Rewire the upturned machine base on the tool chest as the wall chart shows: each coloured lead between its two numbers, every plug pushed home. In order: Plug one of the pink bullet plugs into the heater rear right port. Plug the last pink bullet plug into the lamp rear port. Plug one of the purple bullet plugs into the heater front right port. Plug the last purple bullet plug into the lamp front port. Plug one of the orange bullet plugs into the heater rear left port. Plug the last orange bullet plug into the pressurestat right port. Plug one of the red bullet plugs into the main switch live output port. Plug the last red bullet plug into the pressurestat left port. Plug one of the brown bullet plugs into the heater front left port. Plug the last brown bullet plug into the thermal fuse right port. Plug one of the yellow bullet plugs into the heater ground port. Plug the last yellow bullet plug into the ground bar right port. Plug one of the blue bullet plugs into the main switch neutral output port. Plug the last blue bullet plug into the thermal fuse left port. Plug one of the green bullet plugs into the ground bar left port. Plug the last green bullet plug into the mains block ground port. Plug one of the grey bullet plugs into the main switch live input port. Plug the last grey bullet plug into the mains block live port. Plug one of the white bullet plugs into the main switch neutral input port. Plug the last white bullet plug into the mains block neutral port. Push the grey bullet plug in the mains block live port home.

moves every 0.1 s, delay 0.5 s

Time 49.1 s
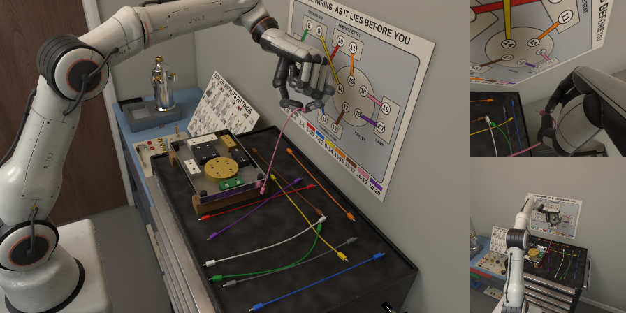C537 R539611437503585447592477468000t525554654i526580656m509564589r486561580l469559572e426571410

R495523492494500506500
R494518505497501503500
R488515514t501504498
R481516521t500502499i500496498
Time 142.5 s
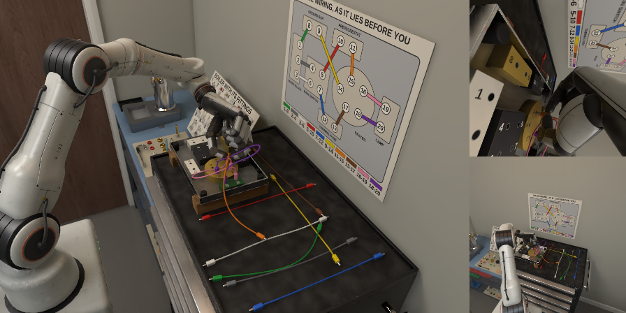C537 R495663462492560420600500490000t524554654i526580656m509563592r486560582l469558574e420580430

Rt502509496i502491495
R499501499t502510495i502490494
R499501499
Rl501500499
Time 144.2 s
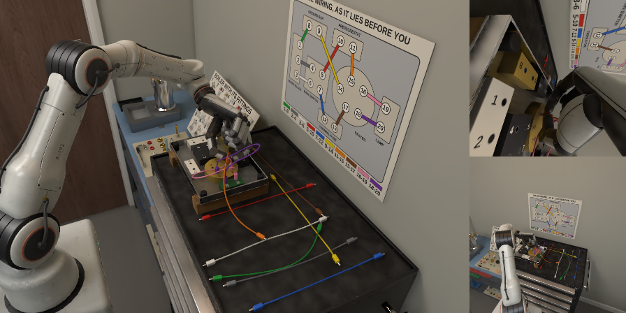C537 R495666464493560421600499490000t523555654i529580656m510564589r486561579l468559573e420581432

hold
R498501497
R498501497
hold
Rt505512494i499485491
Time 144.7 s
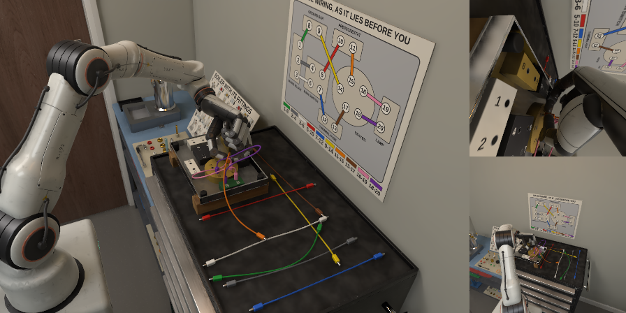C537 R495666464493561421600499490000t522555653i530580656m510564589r486561579l469559572e420581432

Rt502504498i499495497
Rt500499500i501500500
Ri503501500
Rt499498500i502502501
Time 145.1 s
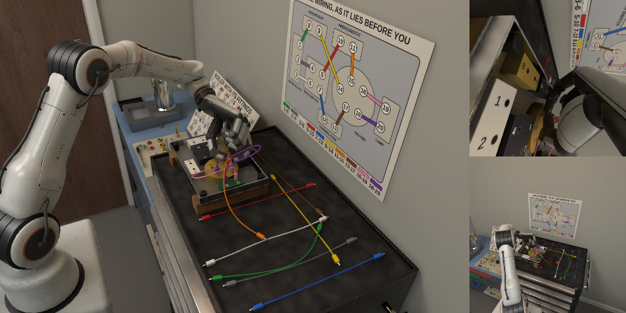C537 R495666464493560421600500490000t522556654i530580657m510564589r486561579l469559572e420581432

Rt499497500i500503500
Rt499496500i500504501
Rt500498500i501505501
Ri501504501
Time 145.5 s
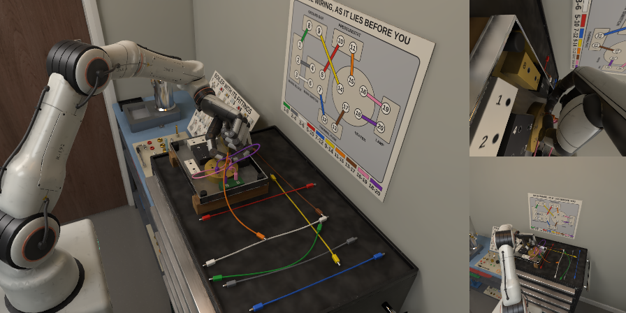C537 R494666464492560421600500490000t523555654i529580656m510564589r486561579l469559572e420581432

hold
R500499498i500504501
R500492494
R499485491
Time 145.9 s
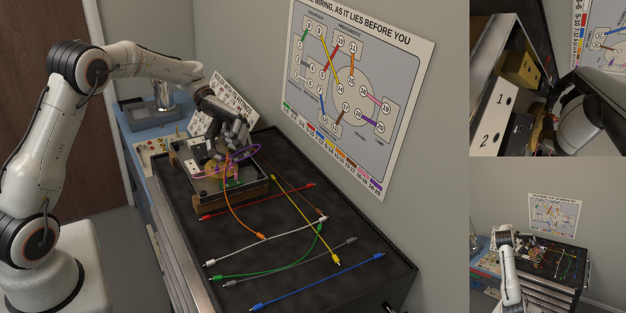C537 R494666464492560421600500490001t522551654i530582656m510564589r486561579l469559572e420581432

R499487493t501499500i498499500m500499506r500497504l501498504
Ri497498500m500499508r501496505l500498504
Rt501499501i497498500m499499508r501497509l500498508
Rt501502501i497498500m499499512r500499511l501498509
Rt501504501i499495500
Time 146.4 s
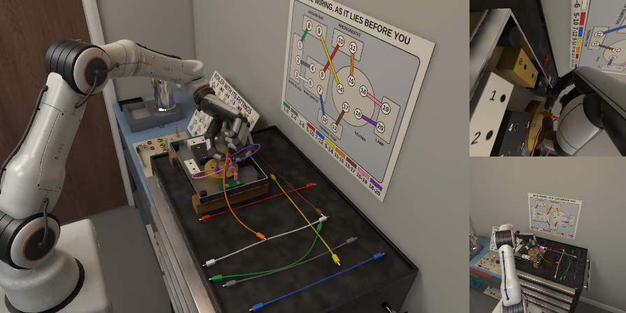C537 R494664463492560420600500490003t523551654i530587657m510564589r486561579l469559572e420580431

Ri499495500m500500506
Rt500504500i500495500
Rt500499499i500499499
Rt501505497i501494496m500500498r500500498l501500499
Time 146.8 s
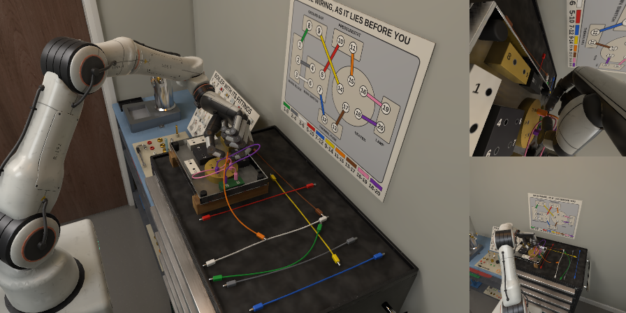C537 R494662462492560421600500490002t524550654i527585657m509562597r487557587l469556579e419579429

Rt502511494i503488493m500500495r500500496l501501496
Rt502517491i503483491r500500496
Rt502517491i503483491m500500495r500500496l501501496
R499502498m500500496r500500496l501501496
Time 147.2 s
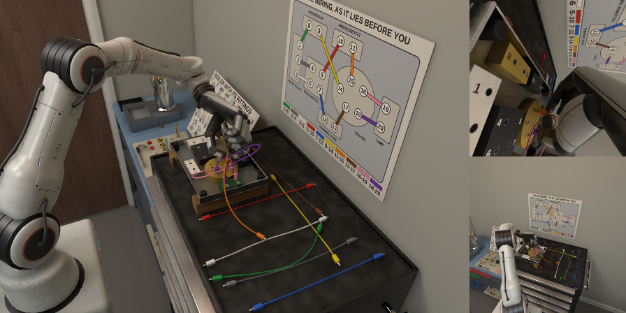C537 R494662462492560421600500490000t524553655i526581657m509562605r486557594l470555584e419579429

R500504498t502517491m500500496r500500496
R500506498t503519490i503483490m500500496r500501496l500501497
R500507497m500500496r500501496l500501497
R499507498m500500496r499501496l500501497
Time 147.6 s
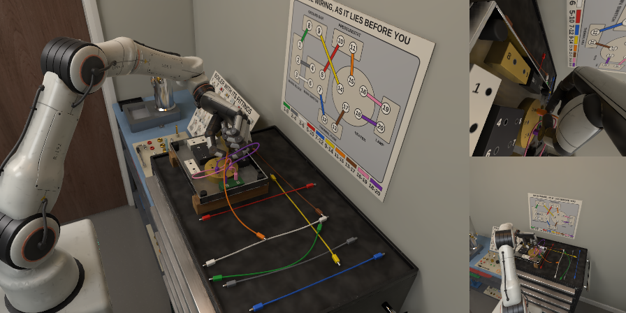C537 R494662462492560421600500490000t524555653i526578655m509562600r486557590l470556581e419579429

R498506501m500500496r499501496l500501497
R497507502
R496507501m500501497r500502498l500501498
R497507500
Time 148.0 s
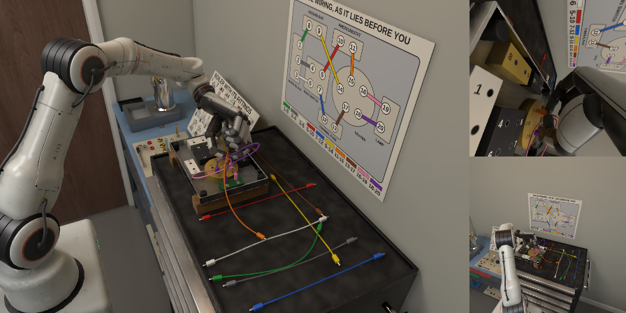C537 R495663462492560421600500490000t524556653i529579656m509562595r486558585l470557576e419579430

R498506499
R499504500t504518491i499482489m500501500r499502499
R499502501
hold
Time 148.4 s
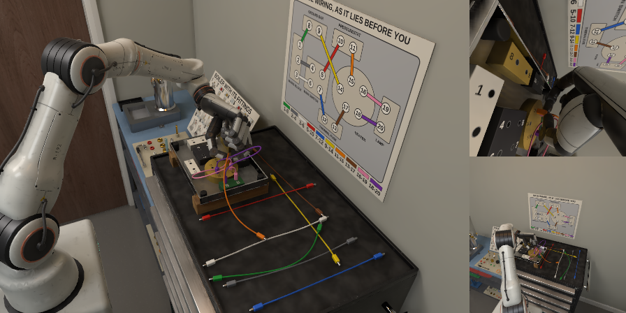C537 R495664461493561421600499490000t523556653i531579656m509562591r486559581l469559573e419579430

hold
R499500498
hold
hold
Rt505512494i503488493m500500503r500499502l501499502
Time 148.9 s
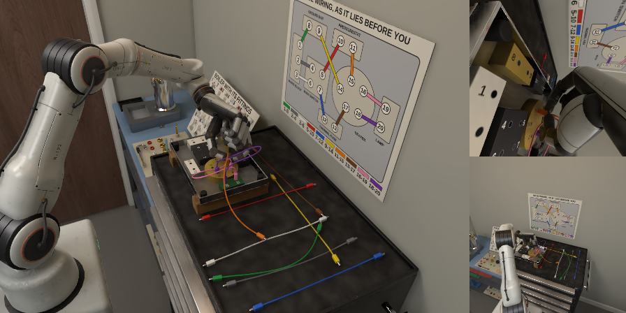C537 R494664462492561421600500490000t522556653i528579656m509563589r486561580l469559572e419579430

Rt503501498i500498498m500500506r500498505l501497507
Rt503494501i499506501m500500511r501495510l501498508
Rt502492501i498507501r500497511l501498509
Rt502493502i498507502m500499505
Ri499502500m500500503r500501504l501499504
Rt500500501m500500503
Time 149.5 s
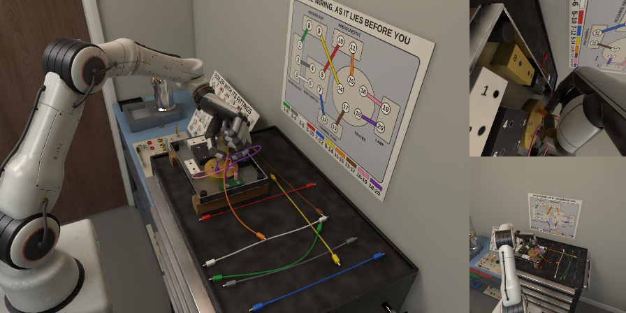C537 R494664462492560421600500490000t522556653i527578655m509564590r485561580l469559572e419579430

Rt500499500i500501500m500500503r500500501
R500494499t500498500i500502500
R500489501m500499502
R500483503501500500500
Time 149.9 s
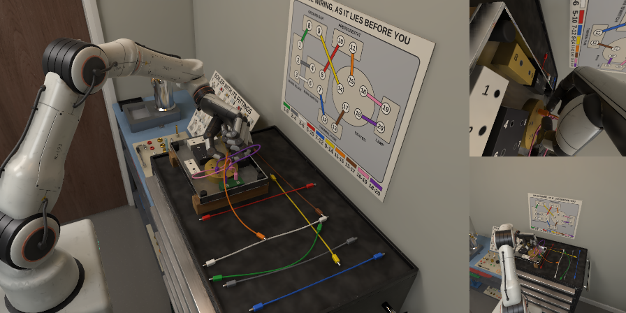C537 R494664462492560421600500490004t524548654i525585657m509563600r486557592l470556583e419579430

R501477504503500500500
R506467504509501499500
R510459503516503498500
R513452502526505496500
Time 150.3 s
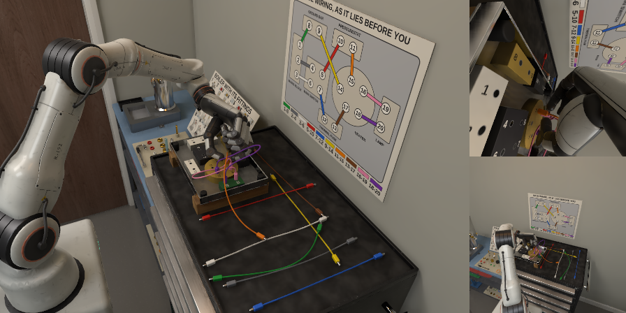C537 R494663462492560420600500490007t524547655i525587657m509563604r486557594l470556584e419579430

R513452500534507494500
R512455496537511492500
R509463490536516490500
R508471483534519488500
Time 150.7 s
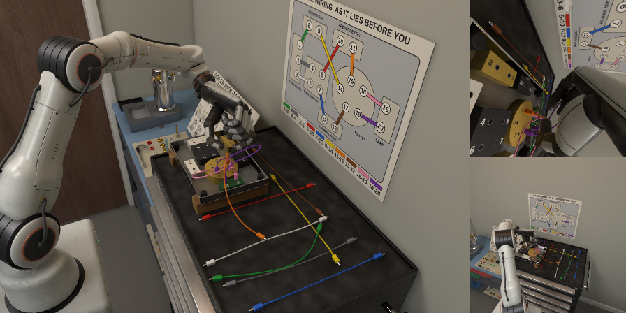C537 R495654465492565424599500490008t524545655i525588656m509562605r486557594l470556585e418577427

R506476475531522487500
R503483465525526486500
R501489458517531487500
R501495453509536492500
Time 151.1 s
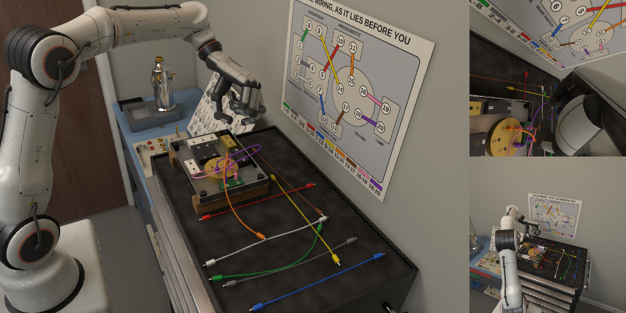C537 R501635467492592462598499478008t524545655i525588656m509562605r486557594l470556585e412566410

R502499450501539497500
R503507451498540500500
R504515454497541501500
R504527460497541501500
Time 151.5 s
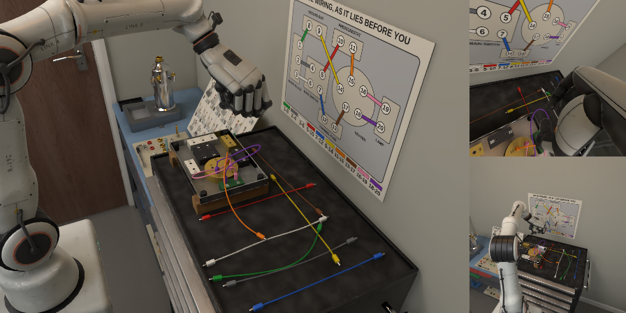C537 R505625460506599508585499447008t524545655i525588656m509562605r486557594l470556585e401559391

R505536467497540501500
R506546473497541499500
R506551480496539496500
R505556485495535493500
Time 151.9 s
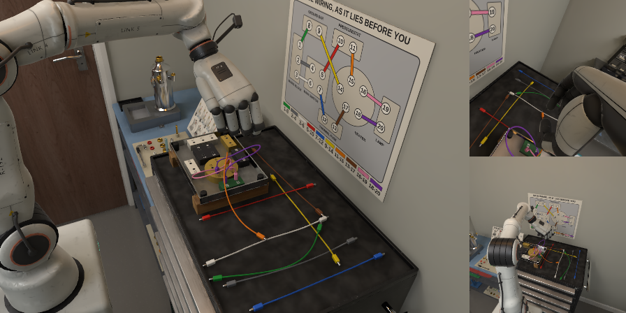C537 R507625439521597510543500410008t524545655i525588657m509562605r486557594l470556585e400559389

R504558486494530491500
R502557489494520492500
R500554493495511494500
R499545496497504496500
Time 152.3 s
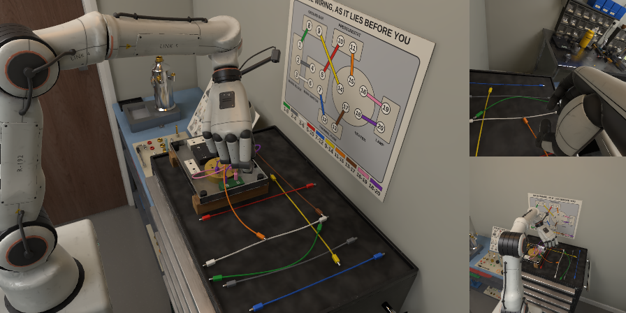C537 R509639423523597495482499402008t524545655i525588657m509562605r486557594l470556585e414563398

R499534499499501498500
R499519499
hold
R499498499
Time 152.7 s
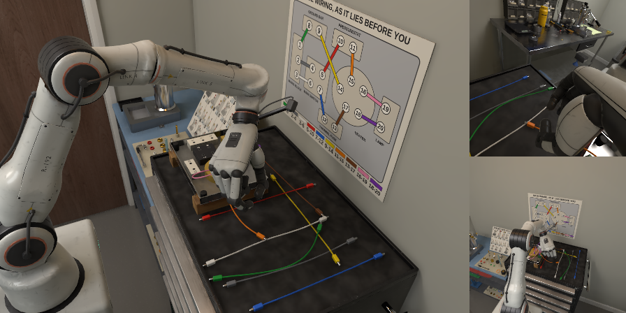C537 R512665416528593475440496420008t524545655i525588657m509562605r486557594l470556585e430572407

hold
R499500500500500500500
R501500498t500503500i500498500
R506503492500499500500t500503499i500498499
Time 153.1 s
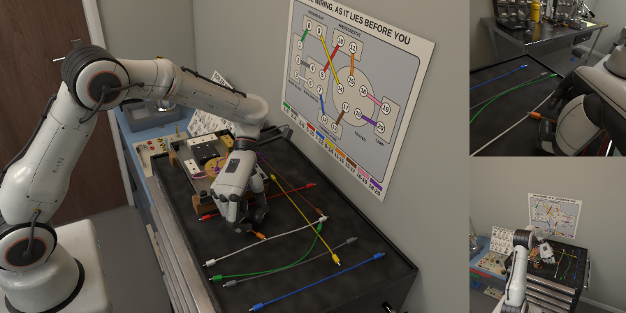C537 R512680415531590470436496423008t524545655i525588657m509562605r486557594l470556585e435576411

R510507486t500502500i500498500
R508510488t500501499
R505510493t500503499i500497499m500500497r500501497l500500498
R501508497500499499500t499500500i500499500m499500501r500500501l500500501
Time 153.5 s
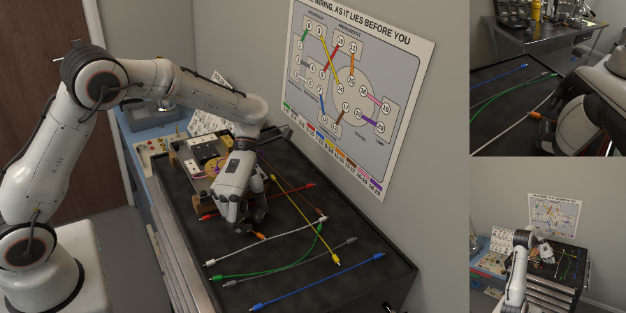C537 R512680415530591471437496423008t524545655i525588657m509562605r486557594l470556585e435576411

R499506499t500499500r500500501l500500501
R499503500t500499501l500500501
Rt500498501
Rt499498502
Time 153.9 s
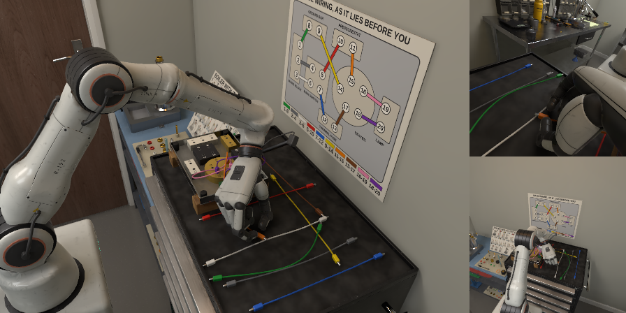C537 R515683411530591471437496422005t525548655i525586656m509562605r486557594l470556585e437577410

Rt499500501i500498500
Rt499503501i500495500
hold
Rt499503501i500495500
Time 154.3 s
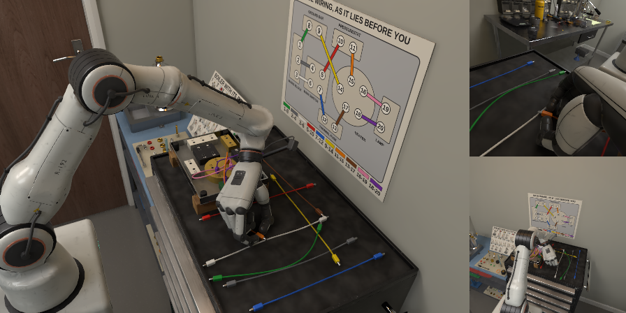C537 R516686411532590471438497422002t525550653i525585656m509561605r486557594l470555585e438578410

Rt499502501i501495500
Rt499498501i500499500
Rt499501499i500497498m500500499r500500499l501500499
Rt500504498i501495497m500500495r500500496l501500496
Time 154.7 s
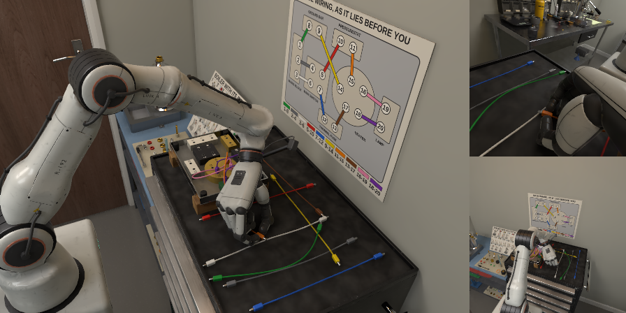C537 R516686411532590471438497422000t525551654i525583657m508561605r486557594l470556585e438578410

R499501498t500506498i501493497
R499497498m500500495r500500496l501501496
R499493498m500500496r500500496l501501496
R499490499t500504498i501496498m500500496r500500496
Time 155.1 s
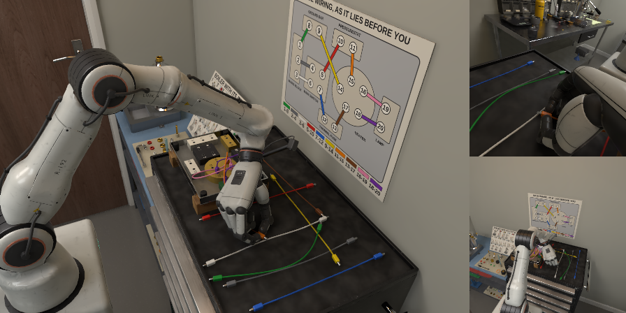C537 R516686411532590471438497422000t525552654i526581657m508561605r486557594l470556585e438578410

R499488499t500502499i500498499m500500496r500501496l500501497
R499485499i500499499m500500496r500501496l500501497
R499484499m500501497r500502498
R499490499m500501499r499502499l500500499
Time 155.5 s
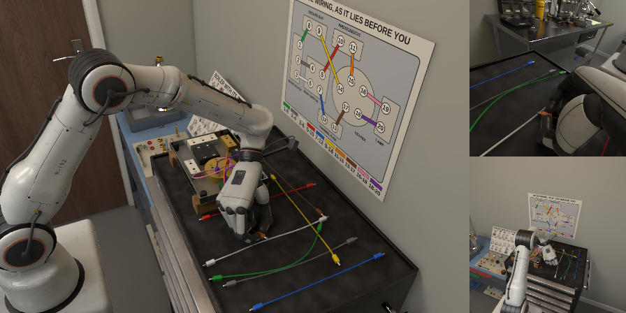C537 R516685411531590471438496422000t525552654i526579656m509562600r486557589l470556580e438578410

hold
Rl500500501
Rm500500501
hold
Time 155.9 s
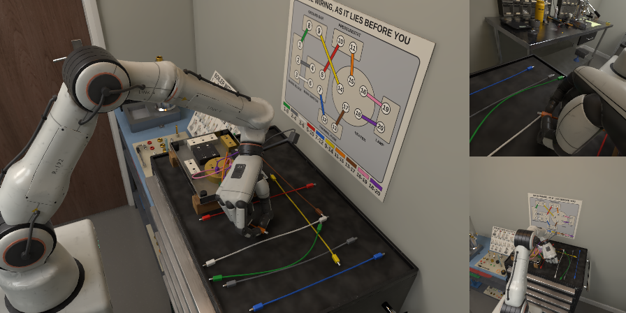C537 R516680411531591471438496422000t524552654i526579656m509562595r486557585l470557576e436576409

hold
hold
R499499500
hold
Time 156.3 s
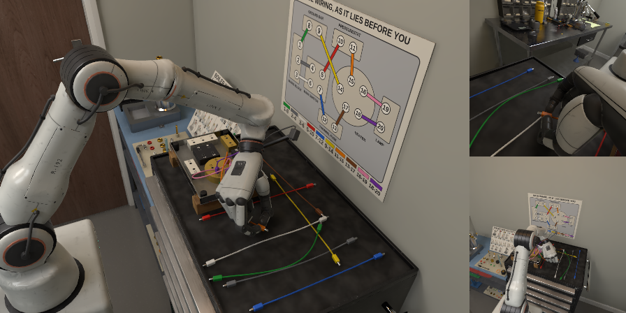C537 R516678411531590471438496422000t524552654i526580656m509562594r486559584l469558576e436576408

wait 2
R499483503501497502500t500502500m500500501r500500501
R498466507503493504500
R497452510506486507500
R497448510507478512500i500497499
R498447511507473515500t501503499m500500499r500500499
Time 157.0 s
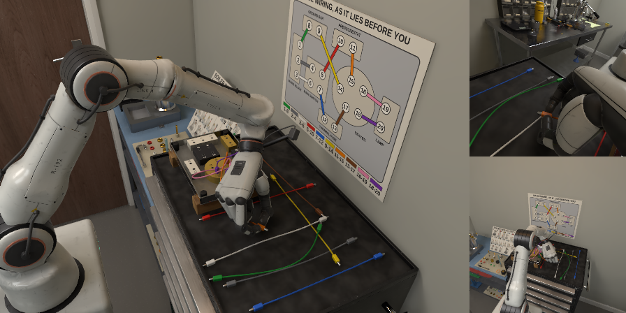C537 R516678411531590471438496422000t524552654i526580656m509562594r486559584l469558576e435576409

R499448511506471517500i501496499m500501498r500501498l501500499
R499452511504470518500t501504498i501495498m500501497r500501497l501501498
R499455512502470519500m500501497r500501497l500501497
R499460518499470519500m500501497r500501497
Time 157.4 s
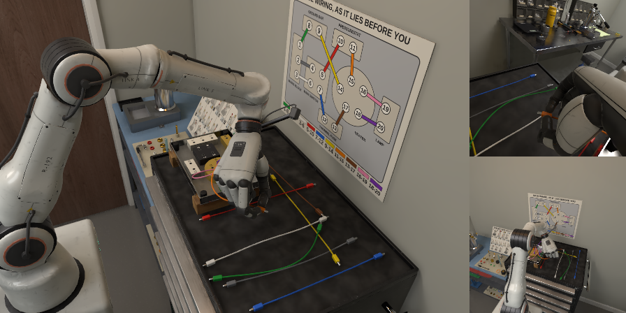C537 R515663415527594481452497412000t524552654i526580656m509562595r486559585l469558577e429571405

R498464524497468519500r500501497l500501498
R497471532495467519500
R495479538493468519500
R495489543490467518500
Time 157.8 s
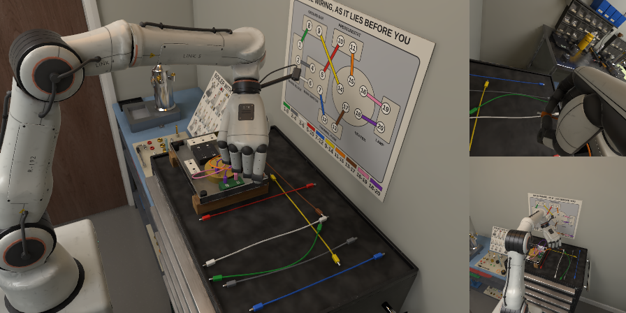C537 R513641421505600497496497400000t525552654i526579656m509563592r486560583l469558575e421566400

R494495547488466517500
R493500549486466515500
R492504551484466513500
R492513550483467511500
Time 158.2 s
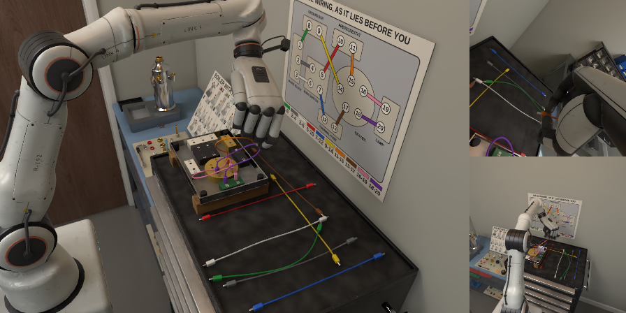C537 R511626432479597488543498410000t525552654i526579656m509564590r486561580l469559573e423567404

R492524548483468508500
R493537537484470505500
R494548523486474503500
R497554511491482502500
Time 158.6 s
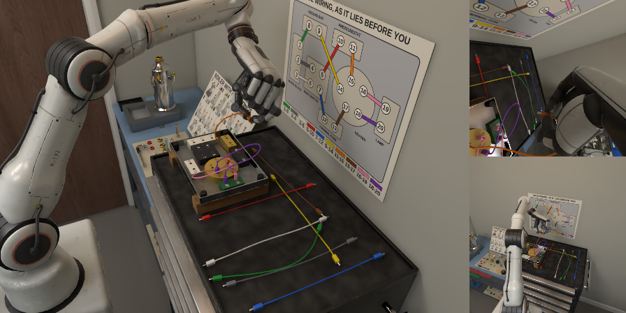C537 R508623449470586460578498438000t525552654i526579656m509564590r486561580l469559572e427575417

R498553504497491500500
R499545500
R499535499502499500500
R499522499
